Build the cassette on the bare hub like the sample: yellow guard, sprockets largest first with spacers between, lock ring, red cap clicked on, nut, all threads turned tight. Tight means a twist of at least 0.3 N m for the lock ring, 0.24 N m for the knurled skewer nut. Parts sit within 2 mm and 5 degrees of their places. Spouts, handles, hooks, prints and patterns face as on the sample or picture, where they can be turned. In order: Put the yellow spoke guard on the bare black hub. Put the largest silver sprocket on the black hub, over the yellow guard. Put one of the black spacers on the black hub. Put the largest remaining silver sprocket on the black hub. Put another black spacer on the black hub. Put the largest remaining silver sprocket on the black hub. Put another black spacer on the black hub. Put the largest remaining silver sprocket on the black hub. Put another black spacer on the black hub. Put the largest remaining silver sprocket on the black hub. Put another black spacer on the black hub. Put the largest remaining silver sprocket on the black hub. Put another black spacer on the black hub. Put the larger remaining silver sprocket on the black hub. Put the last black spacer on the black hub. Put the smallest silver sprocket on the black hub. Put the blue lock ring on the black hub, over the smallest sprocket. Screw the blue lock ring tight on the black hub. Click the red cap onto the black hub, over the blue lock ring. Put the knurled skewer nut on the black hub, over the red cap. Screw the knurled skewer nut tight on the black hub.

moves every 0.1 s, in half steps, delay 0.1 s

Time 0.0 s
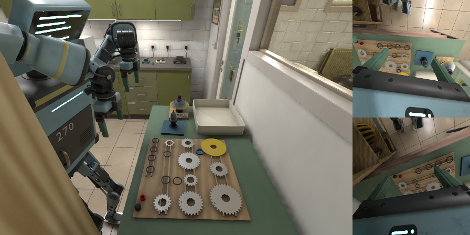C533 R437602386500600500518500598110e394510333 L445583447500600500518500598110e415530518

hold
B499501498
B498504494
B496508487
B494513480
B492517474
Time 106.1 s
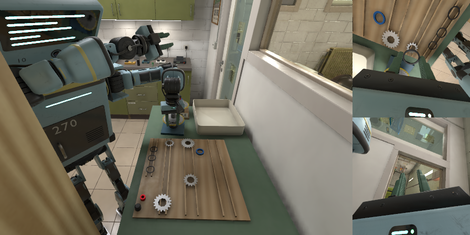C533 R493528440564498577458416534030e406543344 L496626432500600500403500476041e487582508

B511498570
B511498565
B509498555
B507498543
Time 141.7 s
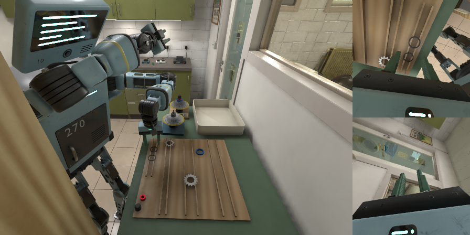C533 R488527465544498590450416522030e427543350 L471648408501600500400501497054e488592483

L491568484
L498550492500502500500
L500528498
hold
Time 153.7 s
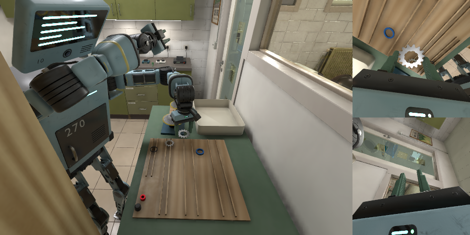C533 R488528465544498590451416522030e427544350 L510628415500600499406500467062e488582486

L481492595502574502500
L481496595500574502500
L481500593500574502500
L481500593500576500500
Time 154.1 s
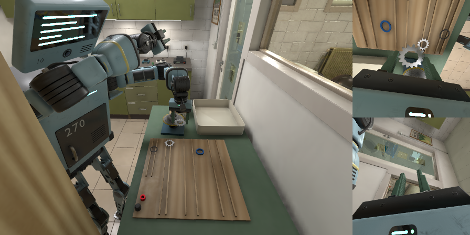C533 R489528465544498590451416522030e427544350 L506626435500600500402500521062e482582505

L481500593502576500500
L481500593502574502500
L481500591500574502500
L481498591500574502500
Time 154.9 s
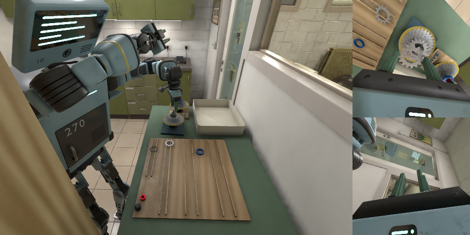C533 R488528465544498590451416522030e427544350 L497628473500600500472500596062e457583536

L497548520
L498546506
L500538500
L500522500
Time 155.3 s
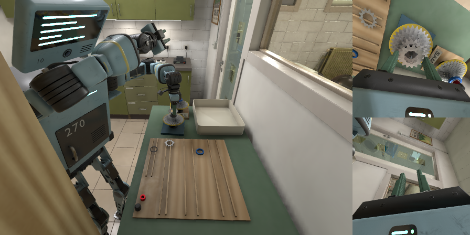C533 R489528465544498590451416522030e427544350 L497638477500600500482500598062e452585540

hold
L500500500
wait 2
L502500500
L502502500
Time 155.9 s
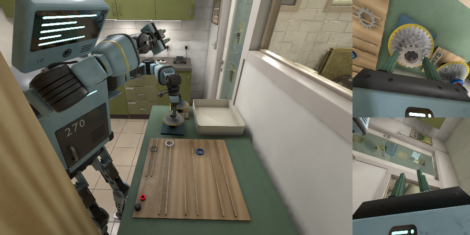C533 R488528465544498590451416522030e427543350 L497639477500600500482500598062e452585540

L502508500
L500510500
L500512500
L500512500
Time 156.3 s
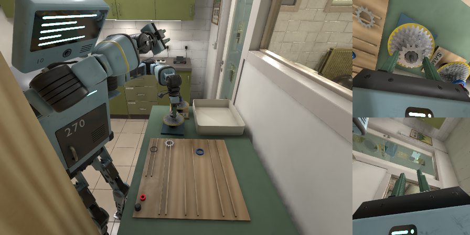C533 R489528465544498590451416522030e427543350 L497641477500600500482500598062e452585540

L500512498
L500510498
L498510500
L500510500500500500511
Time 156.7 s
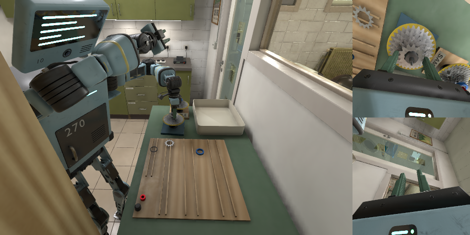C533 R488528465544498590451416522030e427543350 L497643477500600500482500598062e453586540

L500506500
L500502500
hold
hold
hold
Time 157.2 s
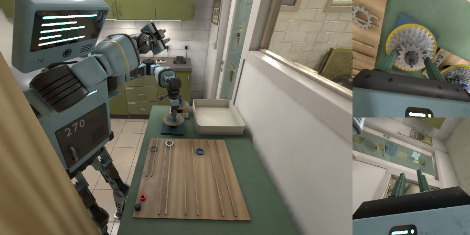C533 R488528465544498590451416522030e427543350 L497645477500600500482500598073e452586540

L502472500
L500444498500500500497
L496424492500498500500
L491422478500490500488
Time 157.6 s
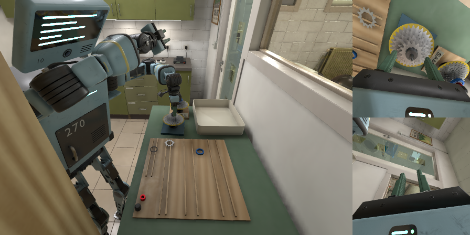C533 R488528465544498590451416522030e427543350 L497634477500600500481500598070e453584540

L475444445500466500500e533486476
L459472412500442500495
L450492394500432500500
L450502390500430500500
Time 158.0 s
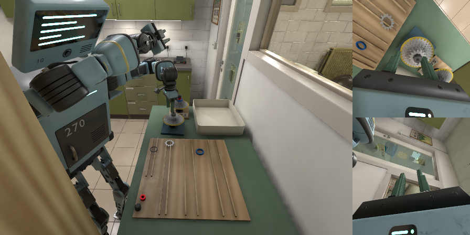C533 R488528465544498590451416522030e427544350 L491626463500600500454500589053e459583535

L458510390500430500500
L464520396498430500500e566498416
L461546404498428500500
L453568414498428500500
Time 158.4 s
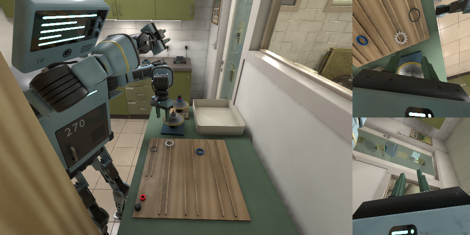C533 R489528465544498590451416522030e427543350 L481632438501600500412500548053e477583514

L452578424498428500500
L456576434498432500500
L467578450498452500500
L478580467500476500500e510538461
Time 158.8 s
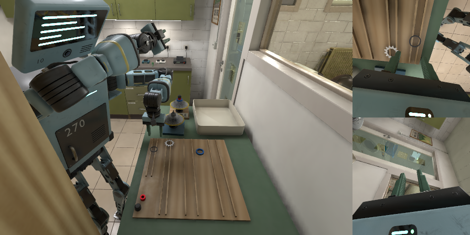C533 R488528465544498590451416522030e427543350 L472646425500600500400500507053e483589502

L489568485e503528482
L496550496e500522494
L500528500
hold
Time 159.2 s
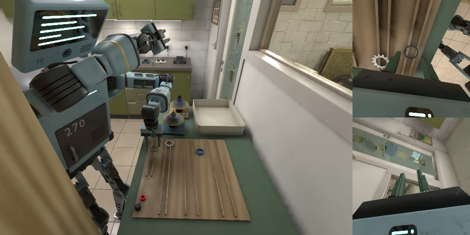C533 R489528465544498590451416522030e427544350 L470660422500600501400500501053e484597496

hold
hold
L500516502
L500530502
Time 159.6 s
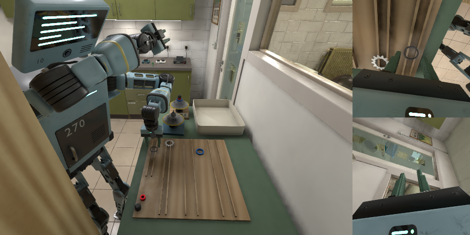C533 R488528465544498590451416522030e427543350 L470660421500600500400500501053e484597497

L500530502
L500520500498500500500
L500512500
L500506500500500500481
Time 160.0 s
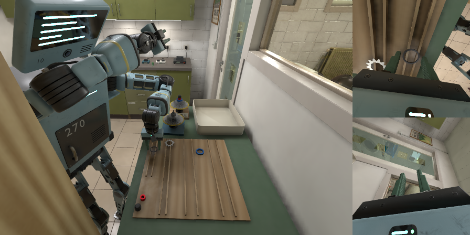C533 R489528465544498590451416522030e427543350 L470666422500600500400500501053e483600497

hold
L502500500
hold
hold
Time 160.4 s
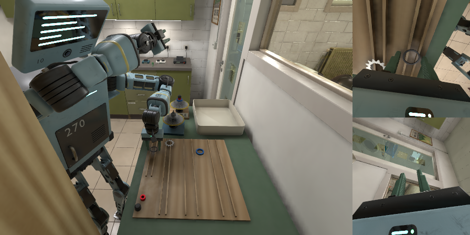C533 R489528465544498590451416522030e427543350 L471666422500600500400500501053e483600497

hold
hold
hold
hold
L500474502
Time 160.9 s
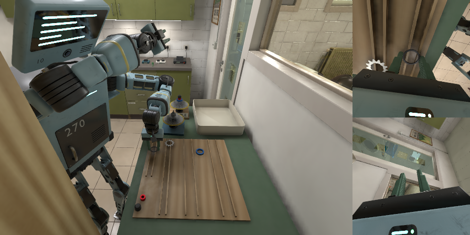C533 R488528465544498590451416522030e427543350 L471666422500600500400500501042e483600497

L502446504
L511422515
L522410531
L533404550
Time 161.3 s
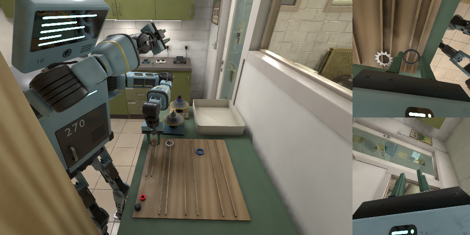C533 R488528465544498590451416522030e427544350 L472653424500600500400500501042e483595499

L542406566e472446570
L546408574e464450572
L546414578
L541438592
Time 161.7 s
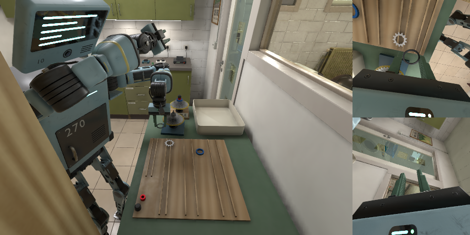C533 R489528465544498590451416522030e427544350 L481633438500600499400500502042e478585513

L536468608502500500500
L542490618
L550500615
L547512602
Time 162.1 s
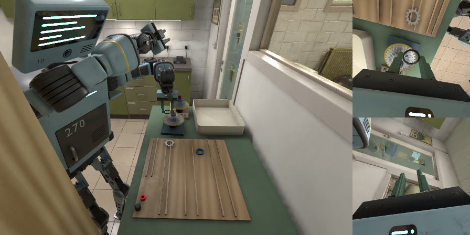C533 R488528465544498590451416522030e427544350 L490626462500600499400500502042e463582531

L541522584
L525536555
L511546523
L502544506
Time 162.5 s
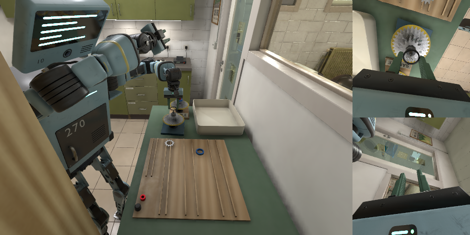C533 R488528465544498590451416522030e427543350 L497632477500600499400500502042e453584540

L500536500
L500522500
hold
hold
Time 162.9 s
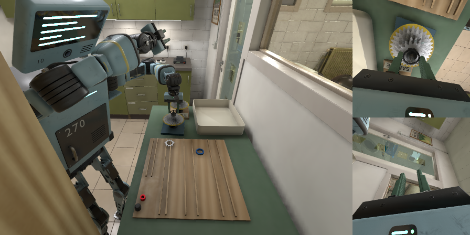C533 R489528465544498590451416522030e427543350 L497639477500600500400500502042e452585540

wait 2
L498504500
L498510500
L500516500
L500518500
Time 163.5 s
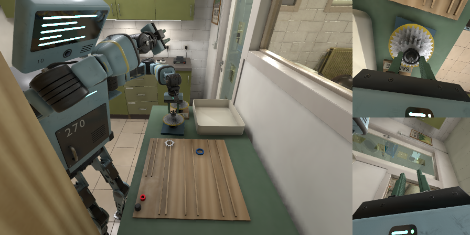C533 R488528465544498590451416522030e427543350 L497640477500600500400500502042e452585540

L500516500
L500510500
hold
hold
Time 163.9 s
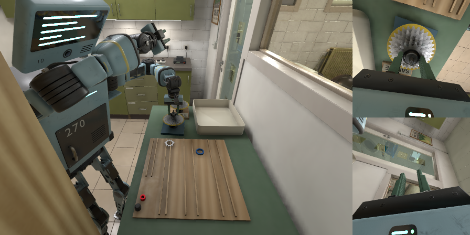C533 R489528465544498590451416522030e427543350 L497643477500600500400500502042e452585540

hold
L500502500
L500504498
L500504498500500500510
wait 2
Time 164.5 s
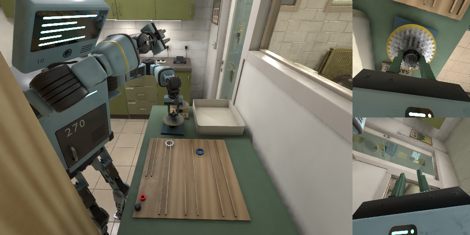C533 R488528465544498590451416522030e427543350 L497643477500600500400500502043e452586540

hold
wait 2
L500472500
L500442498500500500504
L497424482500502500500
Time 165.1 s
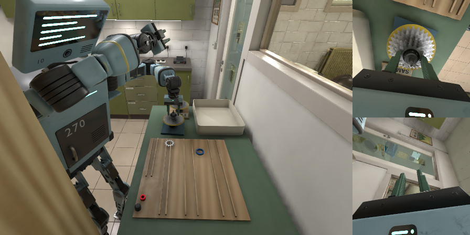C533 R489528465544498590451416522030e427544350 L497641477500600500400500502052e452585540

L496424460500504500514
L492450418500510500500e560486453
L488486384500514500500e578488432
L487524376502516500500e582498420
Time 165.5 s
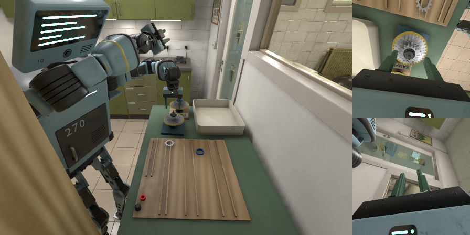C533 R488528465544498590451416522030e427543350 L496627468500600499400500505068e459583535

L486554387500518500500
L487580403498518502500
L490598418498516500500
L493602444500510500500
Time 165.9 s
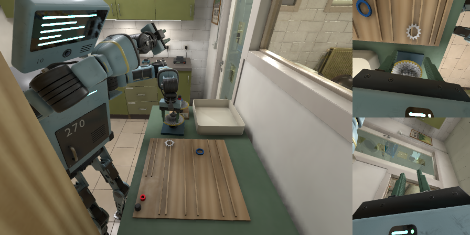C533 R489528465544498590451416522030e427543350 L493637444500600500402500518068e474585518

L494594466500506500500
L497576484
L500552496e502516496
L500528502e500504502
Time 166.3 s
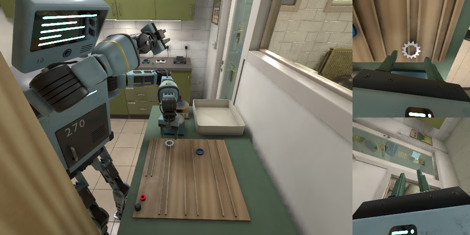C533 R489528465544498590451416522030e427543350 L492656435500600501403499523068e479594510

hold
hold
hold
L500516500
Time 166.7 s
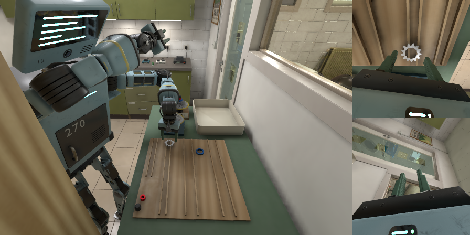C533 R488528465544498590451416522030e427543350 L492660435500600500403500523068e479594510

L500532502
L500532502
L500520500
L498512500
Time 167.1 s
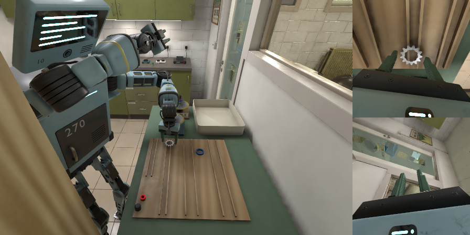C533 R489528465544498590451416522030e427543350 L492665435500600500403500523068e479597509

L498508500498500500478
L500504500
hold
L502500500
